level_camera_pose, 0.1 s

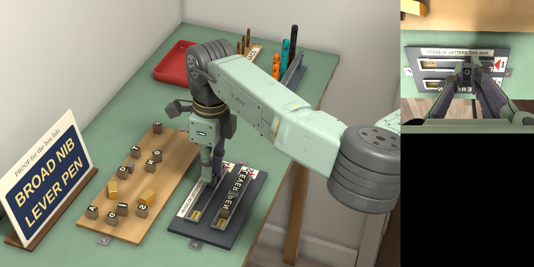R 24 830 939, 0 100 0, 37 0 93, 12. Base. Camera 1685, 1 62 79, 100 -1 0
R506707485500600500537500593012 B500500500

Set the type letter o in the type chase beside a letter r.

R506709485500600500535500594009
